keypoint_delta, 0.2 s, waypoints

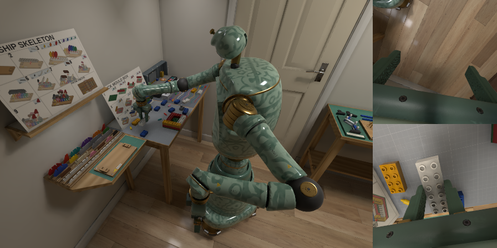R -283 726 996, -2 100 0, 93 1 -35, 31. L 46 709 352, 0 100 1, -10 1 -100, 110. Base. Camera 792, 0 61 79, 100 0 0

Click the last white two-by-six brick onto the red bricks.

R545478520532500489475499511 L500500501501499499501499499 B500500500
